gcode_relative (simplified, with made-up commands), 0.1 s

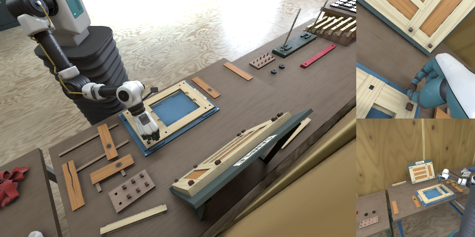R 504 -433 905, 3 -3 -100, 71 -70 4, 2, tips 15 35 124, 16 59 125, 7 46 62, -10 43 56, -22 42 51. Base. Camera 718 -814 1560, -16 60 -79, 98 18 -6

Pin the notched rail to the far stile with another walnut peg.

G91 G1 X7.3 Y15.3 Z-1.2 A-0.4 B-0.1 C0.0 S0.0
